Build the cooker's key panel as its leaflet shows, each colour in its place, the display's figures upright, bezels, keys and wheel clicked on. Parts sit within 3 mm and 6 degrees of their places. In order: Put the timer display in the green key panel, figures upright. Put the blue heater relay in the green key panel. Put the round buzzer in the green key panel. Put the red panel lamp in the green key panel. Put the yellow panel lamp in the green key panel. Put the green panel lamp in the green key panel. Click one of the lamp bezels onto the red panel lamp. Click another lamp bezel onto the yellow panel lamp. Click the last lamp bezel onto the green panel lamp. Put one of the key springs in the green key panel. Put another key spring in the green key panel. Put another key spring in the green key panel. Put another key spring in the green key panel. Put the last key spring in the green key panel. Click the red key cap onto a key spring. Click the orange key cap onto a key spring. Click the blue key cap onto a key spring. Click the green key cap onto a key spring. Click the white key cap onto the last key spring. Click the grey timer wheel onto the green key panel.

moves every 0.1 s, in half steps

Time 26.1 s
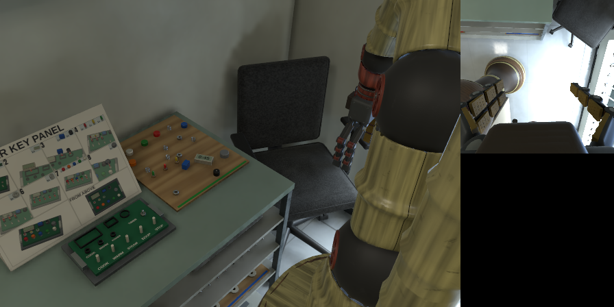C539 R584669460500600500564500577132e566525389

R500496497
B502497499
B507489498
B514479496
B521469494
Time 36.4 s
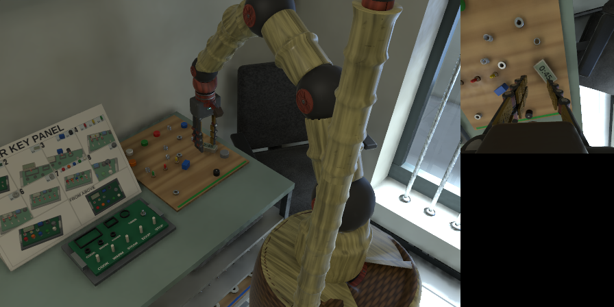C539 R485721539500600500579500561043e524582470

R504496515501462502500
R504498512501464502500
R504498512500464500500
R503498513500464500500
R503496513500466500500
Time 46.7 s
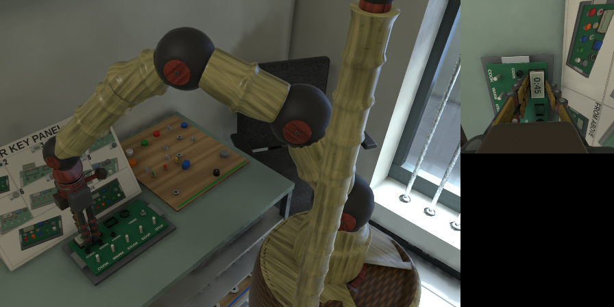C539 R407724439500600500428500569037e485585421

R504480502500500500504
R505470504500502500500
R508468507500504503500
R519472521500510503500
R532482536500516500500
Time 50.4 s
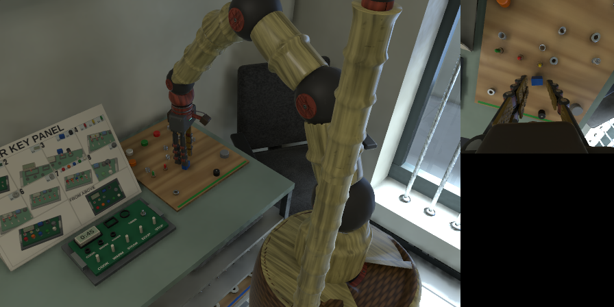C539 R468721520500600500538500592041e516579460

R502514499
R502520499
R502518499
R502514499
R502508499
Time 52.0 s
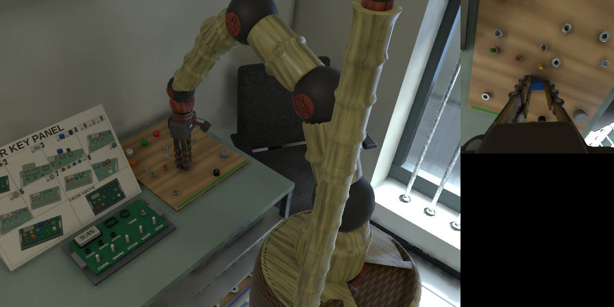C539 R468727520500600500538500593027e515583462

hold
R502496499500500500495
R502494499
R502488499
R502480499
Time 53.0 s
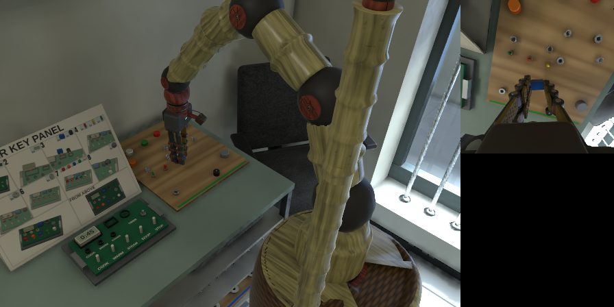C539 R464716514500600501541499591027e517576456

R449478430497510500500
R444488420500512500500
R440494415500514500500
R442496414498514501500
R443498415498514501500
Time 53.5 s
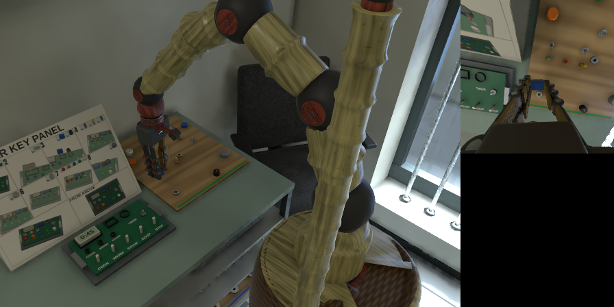C539 R450714495500600500551499586027e510574445

R441498416498514501500
R441496416498514501500
R441496416498514501500
R444498417498514501500
R445498418498514501500
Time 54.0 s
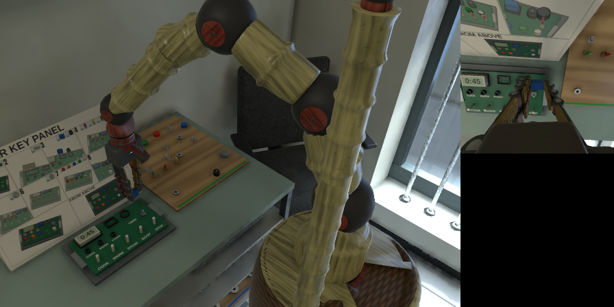C539 R432715470501600500563499578027e502574435

R446496423500512503500
R453496435500510503500
R463498445498508501500
R474506459498508501500
R481512472498506501500
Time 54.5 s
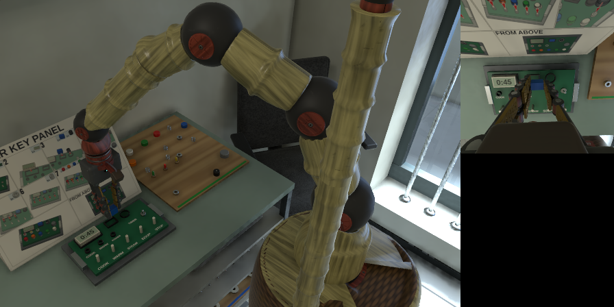C539 R421716455500600500569500572027e496577428

R489518483
R497520492
R502516496
R503508500
R503502500
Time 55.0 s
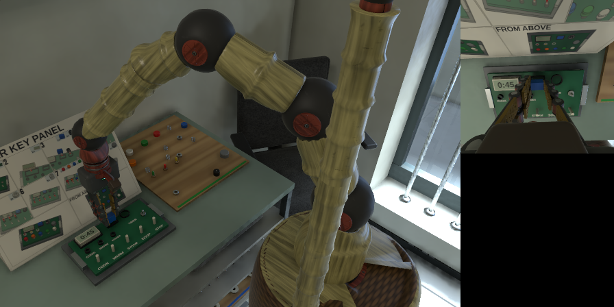C539 R420720453500600500569500572027e493579428

hold
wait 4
R504494502
hold
hold
hold
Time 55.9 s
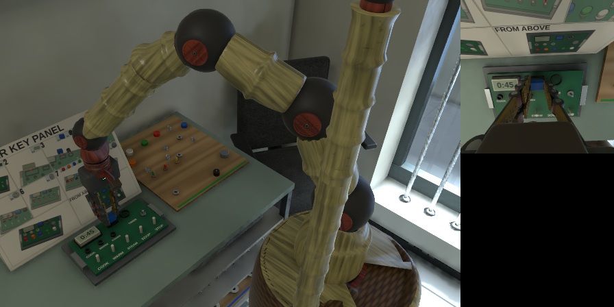C539 R420720453500600500569500572027e493579428

R502500499
R500502500
R501504502
R503504500
R503504500
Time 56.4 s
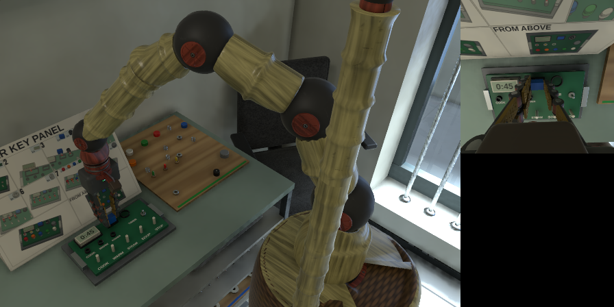C539 R419722453500600500569500572027e492580428

hold
R503498500
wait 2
R503498500
R503502500500502500500
hold
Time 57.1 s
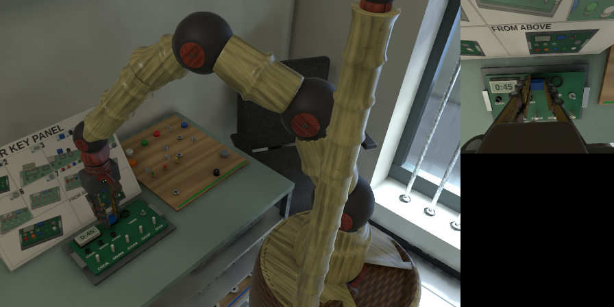C539 R420723454500600500570500572027e492581428

R502500499500500500510
R502498499500500500508
hold
hold
hold
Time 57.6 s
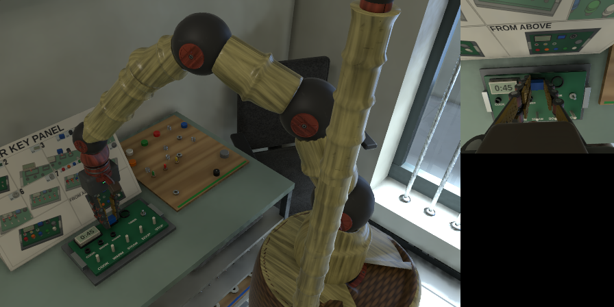C539 R419723453500600500570500571027e492581428

hold
R503494500
R503488500
R503478500
R507470502
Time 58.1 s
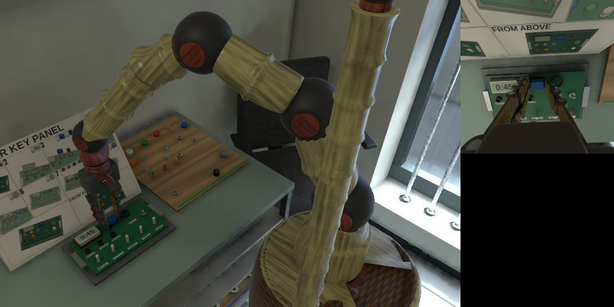C539 R419722454500600500570500571035e492580428

R512468506
R527474519
R543482533
R564492547
R578496559
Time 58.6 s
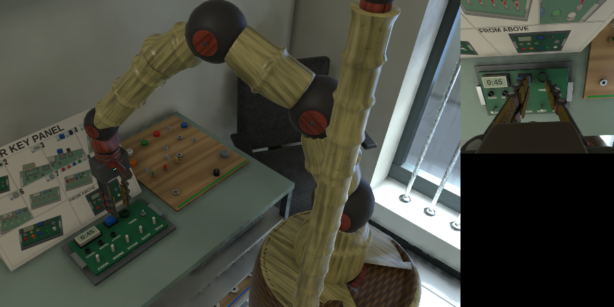C539 R428717460500600500570500571035e499575430

R587498565
R588496566
R588496566
R589498568
R589498568
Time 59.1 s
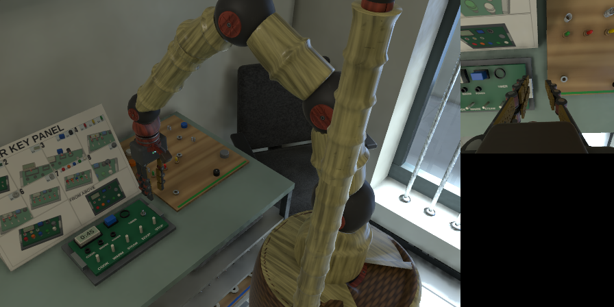C539 R451717478499600499570501571035e511571438

R589496568
R589496568
R589496568
R589498568502498499500
R588500566
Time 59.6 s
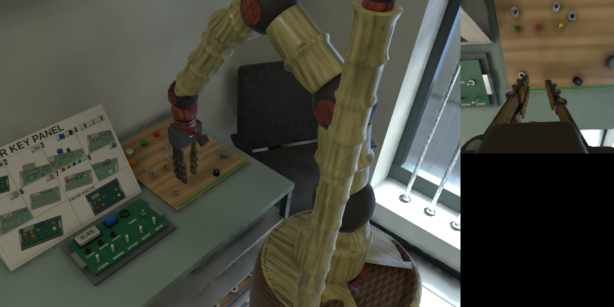C539 R474717496499600499570501572035e523569446

R582504561502500499500
R572510555
R561516547
R546516538
R531508524
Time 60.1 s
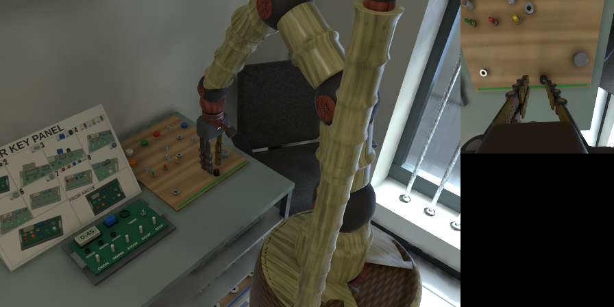C539 R491720509499600499570501572035e530571454

R518502514
R508498504
hold
hold
hold
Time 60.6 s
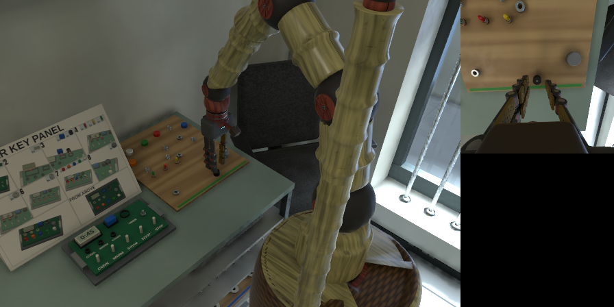C539 R494721512500600500570500572035e531571455

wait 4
R500498497
hold
hold
hold
R500500500
R501506502
R503516500
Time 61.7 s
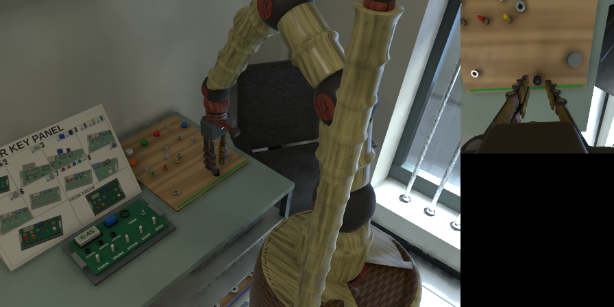C539 R494722512500600500570500572035e530572455

R503520498
R502520499
R502514499
R502510499
R502504499
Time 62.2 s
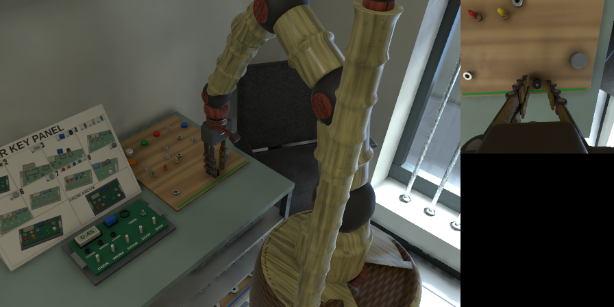C539 R494727512500600500570500572035e529574458

hold
hold
R502498499500500500481
hold
hold
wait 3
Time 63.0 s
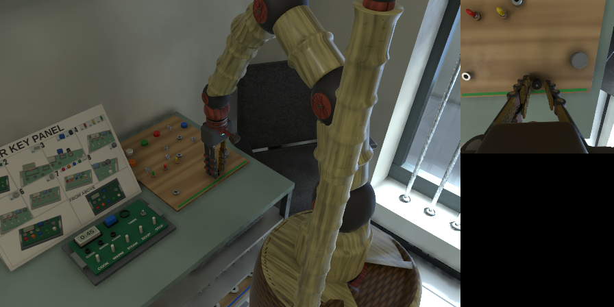C539 R494728512500600500570500572028e528575458

hold
hold
hold
R500496497500500500495
hold
